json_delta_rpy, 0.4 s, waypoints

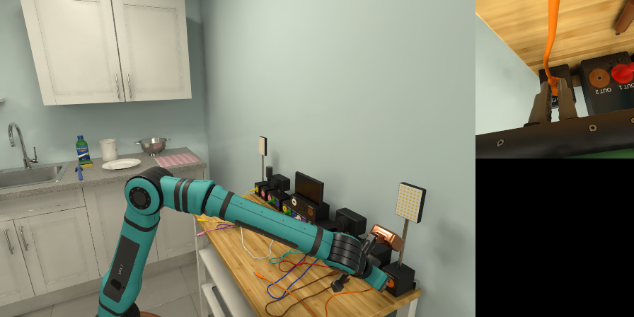R 668 -659 913, 71 -18 -68, 23 97 -1, 10. Camera -49 -911 1482, 60 76 -27, 78 -62 -3

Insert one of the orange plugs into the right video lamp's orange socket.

{"arm": {"position": {"x": 2.0, "y": -0.3, "z": -1.8}, "grip": 0.00}}
